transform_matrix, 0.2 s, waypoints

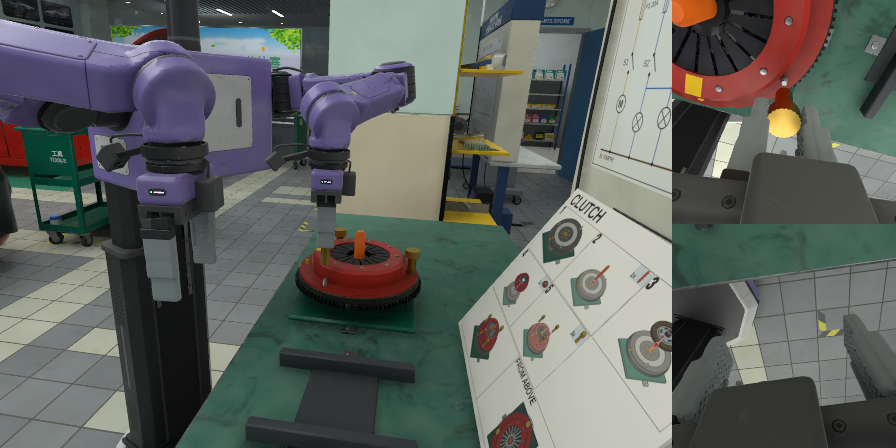R 410 -280 186, 1 1 -100, 49 -87 0, 94. L 414 -5 155, 0 0 -100, 56 -83 0, 26. Base. Camera 823 -564 401, -54 78 -30, 81 58 4
right matrix: 0.870 0.493 0.015 0.410 0.493 -0.870 0.013 -0.280 0.020 -0.004 -1.000 0.186; gripper: 0.094
left matrix: 0.831 0.556 0.001 0.414 0.556 -0.831 0.000 -0.005 0.001 0.001 -1.000 0.155; gripper: 0.026
base: 0.000 0.000 0.000

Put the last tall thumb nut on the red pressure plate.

left matrix: 0.831 0.556 0.001 0.415 0.556 -0.831 0.000 -0.005 0.001 0.001 -1.000 0.146; gripper: 0.000
